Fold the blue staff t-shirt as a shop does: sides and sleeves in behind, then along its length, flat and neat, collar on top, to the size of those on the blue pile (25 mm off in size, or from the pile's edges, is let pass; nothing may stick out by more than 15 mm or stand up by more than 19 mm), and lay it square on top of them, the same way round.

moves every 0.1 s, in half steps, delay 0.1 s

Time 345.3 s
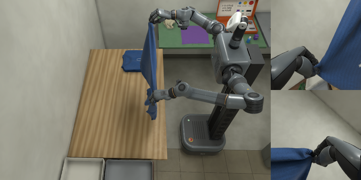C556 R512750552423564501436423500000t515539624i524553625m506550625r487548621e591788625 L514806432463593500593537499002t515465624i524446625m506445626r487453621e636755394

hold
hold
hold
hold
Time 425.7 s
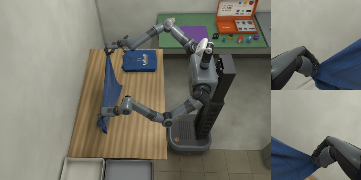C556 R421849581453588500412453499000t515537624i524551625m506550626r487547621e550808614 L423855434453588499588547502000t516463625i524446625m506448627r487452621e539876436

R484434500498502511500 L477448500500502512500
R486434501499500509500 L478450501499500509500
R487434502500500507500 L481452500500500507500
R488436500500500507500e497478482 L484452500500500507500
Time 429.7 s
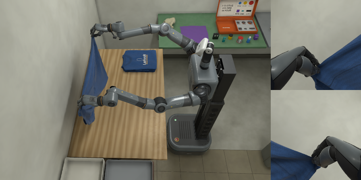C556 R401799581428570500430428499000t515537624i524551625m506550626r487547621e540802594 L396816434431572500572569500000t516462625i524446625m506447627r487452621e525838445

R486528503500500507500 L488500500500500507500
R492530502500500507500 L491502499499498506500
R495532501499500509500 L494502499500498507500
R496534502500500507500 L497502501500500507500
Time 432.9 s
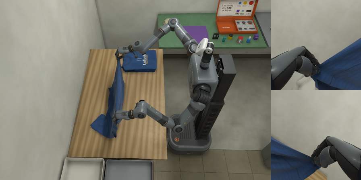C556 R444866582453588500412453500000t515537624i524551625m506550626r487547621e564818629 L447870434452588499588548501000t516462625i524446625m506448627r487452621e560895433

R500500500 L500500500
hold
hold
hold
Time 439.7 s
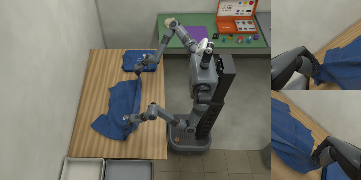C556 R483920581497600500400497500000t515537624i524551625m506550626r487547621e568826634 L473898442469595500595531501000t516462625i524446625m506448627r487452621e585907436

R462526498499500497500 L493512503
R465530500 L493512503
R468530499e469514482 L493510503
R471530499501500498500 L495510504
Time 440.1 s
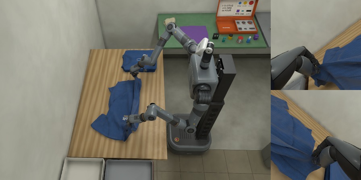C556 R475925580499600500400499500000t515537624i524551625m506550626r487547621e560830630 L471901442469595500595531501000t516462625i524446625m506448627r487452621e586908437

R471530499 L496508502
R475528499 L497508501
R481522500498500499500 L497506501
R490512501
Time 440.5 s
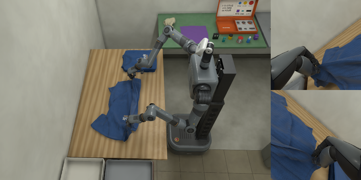C556 R469932580500600500400500500000t515537624i524551625m506550626r487547621e554834626 L470903443469595500595531501000t516462625i524446625m506448627r487452621e586908438

L500500500
hold
hold
R500500500
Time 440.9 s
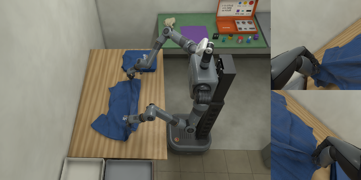C556 R468934580500600499400500499000t515537624i524551625m506550626r487547621e553835625 L470903443469595500595531501000t516462625i524446625m506448627r487452621e586908438

hold
Rt505527488i499485494m500492495r500503500
Rt503510496i500500499m500505499r499510501
Rt502489500i501515501m500515500r498520501
Rt501481500i502520500m500518500r498522500
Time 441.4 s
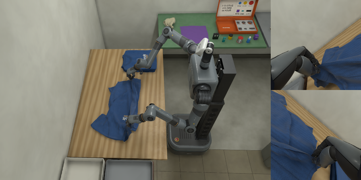C556 R468934580500600500400500499000t515538623i524552625m506553625r487553622e553835625 L470903443469595500595531501000t516462625i524446625m506448627r487452621e586908438

Rt501478500i502522499m500514499
Rt500488500i501513499m500511499r499508499
Rt500497500i500505500r500504499
hold
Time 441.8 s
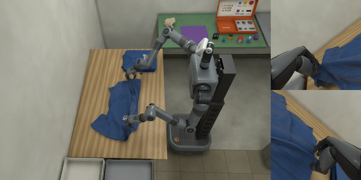C556 R468934580500600500400500499038t517518623i526574625m506571624r485572621e553835625 L470903443469595500595531501000t516462625i524446625m506448627r487452621e586908438

Ri500499500
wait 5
R502492504
R506482510
R509472517
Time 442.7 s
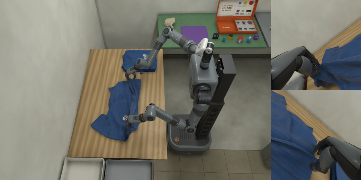C556 R468933580500600500400500499037t517519624i526573625m506574624r485574621e554834625 L470904443469595500595531501000t516462625i524446625m506448627r487452621e586908438

R509466520
R509468520
R507476516
R511488509
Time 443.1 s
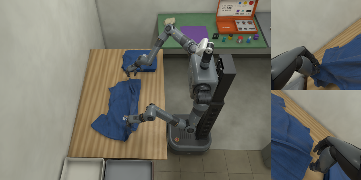C556 R470927584500600500400500500037t517519624i526573625m506574624r485574621e558830628 L470903443469595500595531501000t516462625i524446625m506448627r487452621e586908438

R517494503
R526498495
R536500491
R543502486e515496506
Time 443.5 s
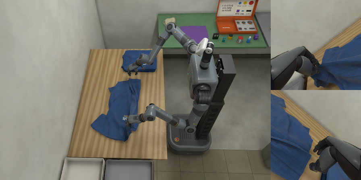C556 R473925585500600500400500500037t517519624i526573625m506574624r485574621e561828630 L470904443469595500595531501000t516462625i524446625m506448627r487452621e586908438

R544504485
R544504482
R540504484
R529504490
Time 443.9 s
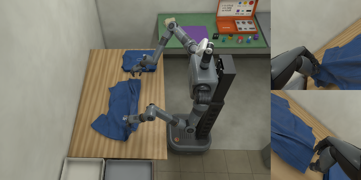C556 R483926582500600500400500500037t517519624i526573625m506574624r485574621e565828632 L470903443469595500595531501000t516462625i524446625m506448627r487452621e585909438

R514502497
hold
hold
hold
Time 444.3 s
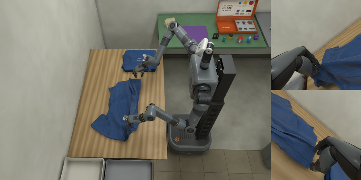C556 R486926581500600500400500500037t517519624i526573625m506574624r485574621e567828633 L470903443469595500595531501000t516462625i524446625m506448627r487452621e585908438

R501500498
R504502498
R509508496
R512516496
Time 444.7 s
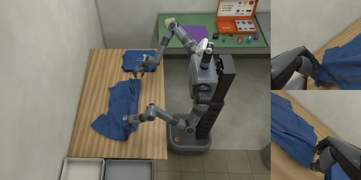C556 R487926580500600500400500499037t517519624i526573625m506574624r485574621e567828633 L470903443469595500595531501000t516462625i524446625m506448627r487452621e585909438

R515520495
R516522496
R516524496
R514526497
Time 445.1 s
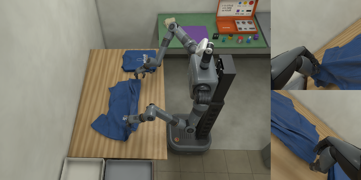C556 R490931579500600500400500499037t517519624i526573625m506574624r485574621e567831634 L470903443469595500595531501000t516462625i524446625m506448627r487452621e585909438

R511528497
R508528495
R505528496
R503528499
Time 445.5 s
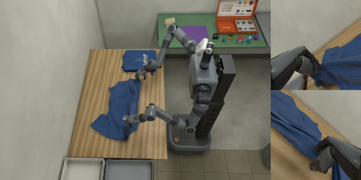C556 R492937578500600499400500499037t517519624i526573625m506574624r485574621e566835633 L470903443469595500595531501000t516462625i524446625m506448627r487452621e585909438

R503526499
R503524499e489512496
R500520500
R500514500
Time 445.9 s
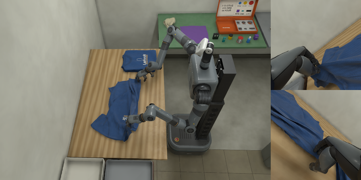C556 R493943578500600500400500499037t517519624i526573625m506574624r485574621e564838633 L470903443469595500595531501000t516462625i524446625m506448627r487452621e585908438

hold
R500502500
Rm500500501
hold
Rt500506500i500495500m500496501r500496500
Rm500495500
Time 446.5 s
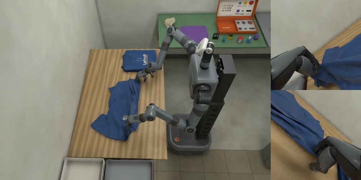C556 R493944578500600500400500499037t517520624i526573625m506573625r485574621e564839632 L470903443469595500595531501000t516462625i524446625m506448627r487452621e586908438

R500504500m500495500r500496500
Rt500505500i500495500m500495500r500496500
Rt500504500i500495500m500495500r500496500
Rt500504500i500495500m500495500r500496500
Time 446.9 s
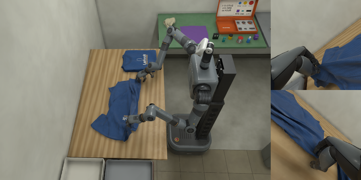C556 R492944578500600500400500499024t517526624i525567625m506567624r485568621e564839632 L470903443469595500595531501000t516462625i524446625m506448627r487452621e586908438

Rt500505500i500495500m500495500r500496500
Rt500505500i500495500m500495500r500496500
Rt500505500i500495500m500495500r500496500
Rt500505500i499495500m500495500r500496500
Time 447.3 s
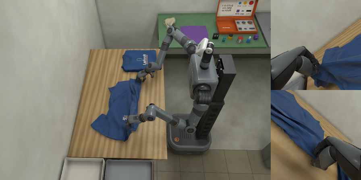C556 R492944578500600500400500499013t517532624i525562625m506561624r486563621e564839632 L470903443469595500595531501000t516462625i524446625m506448627r487452621e586908438

Rt500505500i499494500m500495500r500496500
Rt500505500i499494500m500495500r500496500
Rt500505500i499494500m500495500r500496500
Rt500505499i499493499m500495500r500496500
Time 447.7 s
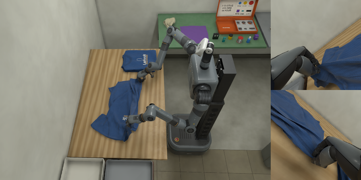C556 R492944578500600499400500499001t517538624i524556625m506555624r486559621e564839632 L470903443469595500595531501000t516462625i524446625m506448627r487452621e586908438

Rt500506500i499493499m500495500r500496500
Rt500507499i499493498m500494499r500496500
Rt501508498m500497499r501494500
Rt502520492i499487495m500494497r501493500
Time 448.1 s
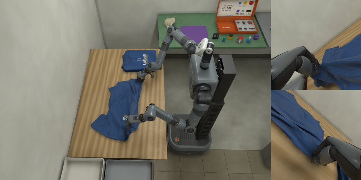C556 R492944578500600500400500499000t517537625i524552625m506552625r487554621e564839632 L470903443469595500595531501000t516462625i524446625m506448627r487452621e586908438

Rt504530486i499482492m500491495
Rt504533485i498480491m500490495
hold
hold
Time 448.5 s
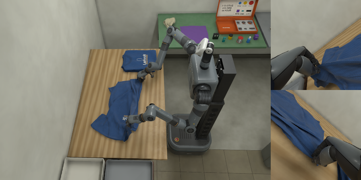C556 R493944578500600500400500499000t516539624i524551625m506552625r487548621e564839632 L470903443469595500595531501000t516462625i524446625m506448627r487452621e585908438

hold
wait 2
R502492504 L500496500
R501482505502502501500 L501494498
R497470505501500503500 L499492497
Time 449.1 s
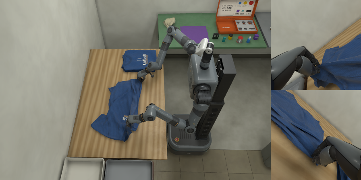C556 R493943579500600500400500500000t516540624i524551625m506552625r487547621e564839632 L470903443469595500595531501000t516462625i524446625m506448627r487452621e585908438

R497464505501500503500 L500490496
R498460508501500503500 L500488496
R498456508501500503500 L501488498
R498454508499500502500 L501488498
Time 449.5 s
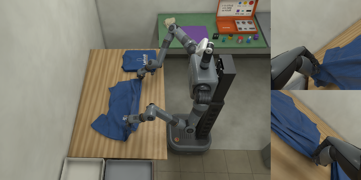C556 R492935580498600500400498500000t516540624i524551625m506552625r487547621e567835634 L470901442469595500595531501000t516462625i524446625m506448627r487452621e584908437

R496454507500500504500 L500488496
R496456507e518472506 L500488496
R498458508501500503500e515474502 L500488496
R498460508e517478503 L500488496
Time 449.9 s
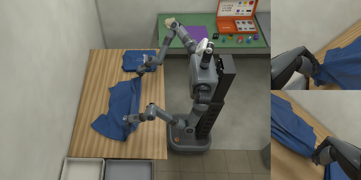C556 R491925582495600500400495500000t516540624i524551625m506552625r487547621e571829635 L470898442469595500595531501000t516462625i524446625m506448627r487452621e583907436

R499462506499500502500e519482504 L500488496
R497466505 L501490498
R498474503501500503500 L501492498
R499486502
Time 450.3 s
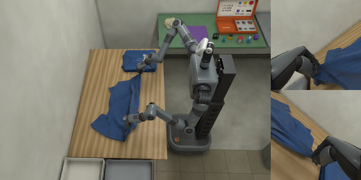C556 R490917583494600500400494500000t516540624i524551625m506552625r487547621e575825636 L470896441469595500595531501000t516462625i524446625m506448627r487452621e582907436

hold
hold
hold
hold
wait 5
